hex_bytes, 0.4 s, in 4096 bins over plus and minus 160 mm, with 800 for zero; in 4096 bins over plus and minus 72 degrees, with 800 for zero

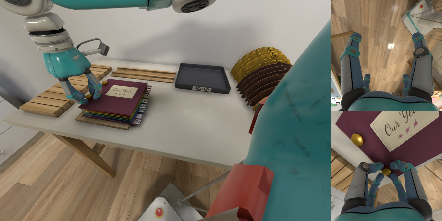R -226 204 258, -1 100 1, -6 1 -100, 25, tips 0 -19 123, 19 0 124, 0 20 123, -19 0 123. L -518 -98 -221, 0 100 0, 71 1 71, 126, tips 0 73 123, 73 0 123, 0 -73 123, -73 0 123. Base. Head -45 46. Camera 249, 0 72 70, 100 0 0

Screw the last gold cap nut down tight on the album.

7FE7F67FD801803280CC0800800800800800800800800800800800800800800800800800800000800800800800800800800800800800800800800800800800800
